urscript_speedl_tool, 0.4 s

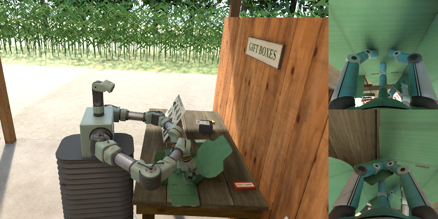R 198 855 1135, 28 95 11, -87 21 44, 0, tips 0 -7 146, 5 1 145, -10 1 146. L 127 884 1249, 10 97 -24, 84 5 55, 28, tips 0 23 146, 18 -11 145, -19 -12 146. Base. Camera 904, 2 36 93, 100 -5 0

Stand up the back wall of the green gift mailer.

speedl(in_tool([0.026, 0.040, 0.037, 0.00, 0.00, 0.00]), a=5) # right
rq_move(210) # right
set_thumb([0.000, 0.000, 0.000]) # right
set_index([0.000, 0.000, 0.000]) # right
set_middle([0.000, 0.000, 0.000]) # right
speedl(in_tool([0.003, -0.002, -0.026, -0.04, 0.00, 0.01]), a=5) # left
rq_move(165) # left
set_thumb([0.000, 0.000, 0.000]) # left
set_index([0.000, 0.000, 0.000]) # left
set_middle([0.000, 0.000, 0.000]) # left
set_base([0.000, 0.000, 0.000])
